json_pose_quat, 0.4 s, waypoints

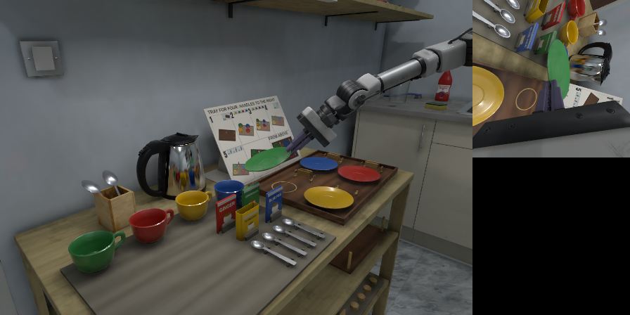R 700 212 181, 35 61 -70, 35 61 71, 3. Base. Camera 30 752 461, 83 -44 -34, -47 -88 -1
{"arm": {"position": [0.700, 0.212, 0.181], "rotation": [0.099, 0.238, 0.892, 0.371], "gripper": 0.003}, "base": [0.000, 0.000, 0.000]}

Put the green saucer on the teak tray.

{"arm": {"position": [0.740, 0.102, 0.104], "rotation": [0.113, 0.275, 0.882, 0.365], "gripper": 0.004}}
